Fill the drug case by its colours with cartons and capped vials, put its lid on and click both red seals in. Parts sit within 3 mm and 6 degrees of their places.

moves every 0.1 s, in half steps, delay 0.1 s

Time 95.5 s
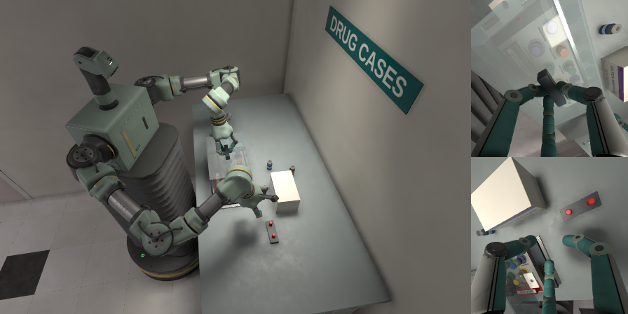C548 R515707376526593524427535441049t500468647i528516646m472516647e441675331 L484697435508599490599493514013t500521647i508492644m491493644e489653509

R527500453521548512500 Lm497510498
R527502453521548512500 Li502511498
R527502453521548512500
R527502453520548514500 Li501512498m498511498
R527502453520548514500 Lt500481490i501513496m499512497
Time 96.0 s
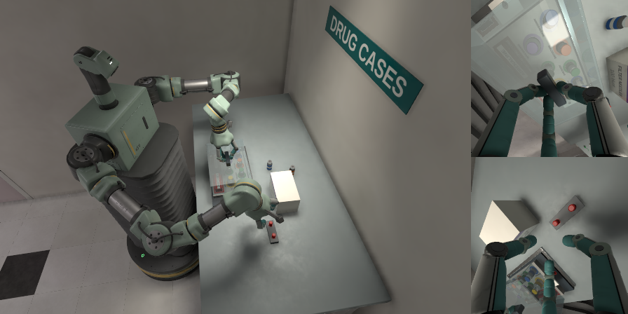C548 R521707368526592528412535469049t500468647i528516646m472516647e441675332 L484703434509599489599493514013t500521647i508492644m490492644e489657508

R527500453520546514500
R527504453520546514500
R525514457520544514500
R522526459518540513500 Lt500478488i498515495m502514495
R514538471513530510500 Lt500476487i497516494
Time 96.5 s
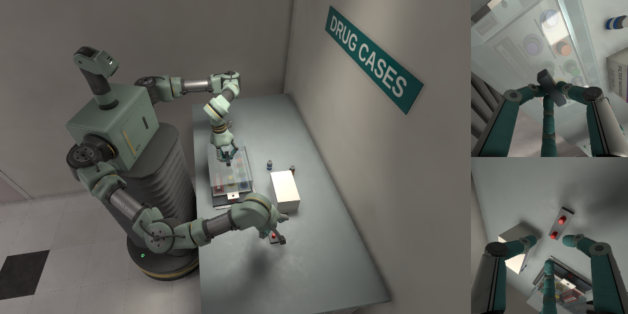C548 R527708359527591533404527505049t500468647i528516646m472516647e443674334 L484703434509599489599493514013t500521647i508492644m491493644e489658508

R507544483 Lm502515494
R501534494
Lm502515495
hold
L497496501
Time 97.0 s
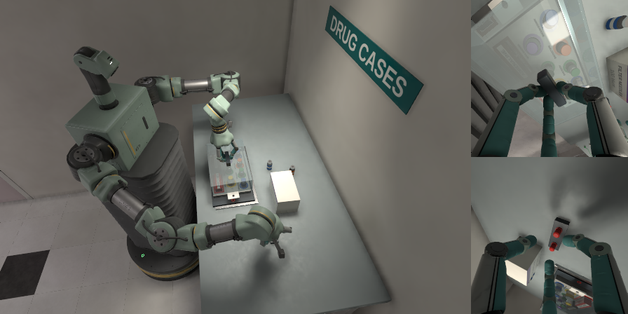C548 R529715355527590534404522519049t500468647i528516646m472516647e444677335 L484703434509599489599493514013t500521647i508492644m491493643e489658508

hold
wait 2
Li498516495m501515495
R495496504 L498496503
hold
hold
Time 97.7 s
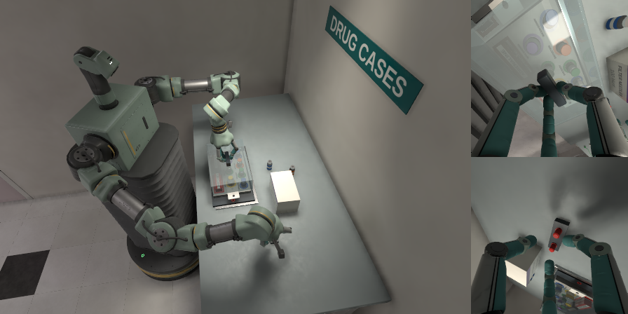C548 R529716355527590534404522519049t500468647i528516646m472516647e444677335 L484703434509599489599493514013t500521647i508492644m491493644e489658508

hold
hold
R498512503t500508500i493496500m507496500 L499498502501502503500t500478488i499515495m501514496
R498528503t500503499i497498499m503498499e506520517 L498500503502502504500
R498546503t500509497i488493496m512493496 L498504503
R498552503t500504500i496498500m504498500 L499506502501502503500
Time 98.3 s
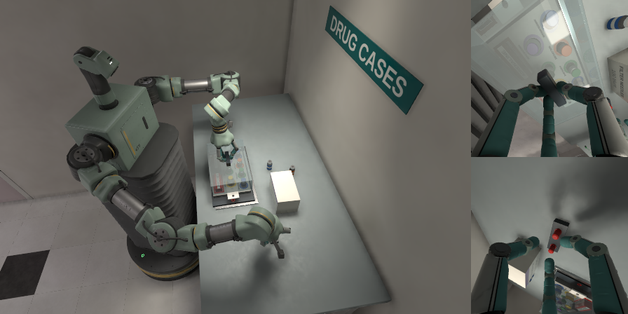C548 R529717355527590534404522519040t500472646i524514646m475514646e444678336 L484703434508599489599494514013t500521647i508493644m491493644e489658508

R498546503t500502501 L497508501
R498538503t500501502i500500502m500500502 L497508501
Rt500504499i495497498m506497498 L497508501
R496510502t500513495i484490492m517491492 L497508501
Rt500503499i496498499m504498499 L497510501
